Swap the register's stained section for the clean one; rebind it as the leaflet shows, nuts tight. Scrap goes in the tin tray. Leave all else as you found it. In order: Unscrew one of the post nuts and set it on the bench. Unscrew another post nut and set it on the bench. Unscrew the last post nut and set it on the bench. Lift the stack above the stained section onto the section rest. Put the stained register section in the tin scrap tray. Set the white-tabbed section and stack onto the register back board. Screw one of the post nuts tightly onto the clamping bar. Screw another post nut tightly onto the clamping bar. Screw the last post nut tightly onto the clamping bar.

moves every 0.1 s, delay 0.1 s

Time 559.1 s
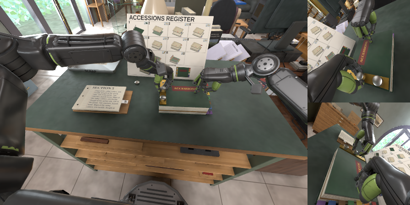C549 R543589346466593512412464531000t521544580i517550625m506544575r490540566l480534561e615570272 L505585348500600500430500428016t514466624i523435625m505436624r490460561l479460555e413532314 E507549

L501499500500452500500e531481505
L501499501500448501500r500499497l500499498
L502499501500445501500
L501499502501443501500e555489505
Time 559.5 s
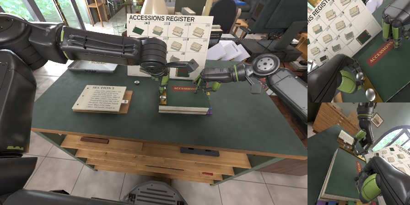C549 R543589346467593512412464531000t521544580i517550625m506544575r490540566l480534561e615570272 L506585348501600499488499401016t514467624i524436626m505437624r490459558l479459553e423526316 E507549

L501499502501444502500i498508497r499499499l500499499
L501499502500443502500
L500499502499443501500e552497496
L499499502500448501500r500499499l500500499e547488490
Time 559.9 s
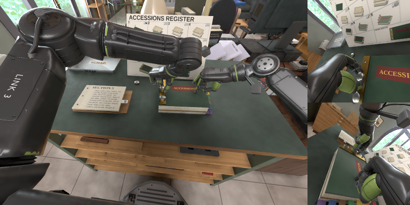C549 R542589346466593512412464531000t521544580i517551625m506544575r490540566l480534561e614570272 L506585348501600500573499432016t513467624i523436625m505437624r490458557l478458552e450523317 E507549

L499497502500469501500
L498496501
L498496501500498500500t506480493r500499500
hold
